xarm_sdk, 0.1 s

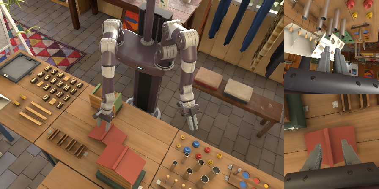R 543 43 143, 34 1 -94, 1 -100 0, 50. L 348 524 282, 50 58 -65, -76 65 1, 14. Base. Camera 1040 509 1352, -55 -25 -80, -49 87 6
right.set_servo_cartesian([543.4, 42.9, 143.0, -180.0, -20.1, 0.8])
right.set_gripper_position(453)
left.set_servo_cartesian([348.2, 524.1, 281.6, 179.4, 49.8, -131.2])
left.set_gripper_position(125)
base.move(0.0, 0.0, 0.0)

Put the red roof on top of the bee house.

right.set_servo_cartesian([544.3, 50.2, 136.1, -180.0, -20.1, 0.8])
left.set_servo_cartesian([347.8, 525.1, 281.3, 179.6, 49.8, -131.0])
base.move(-0.1, 0.0, 0.0)
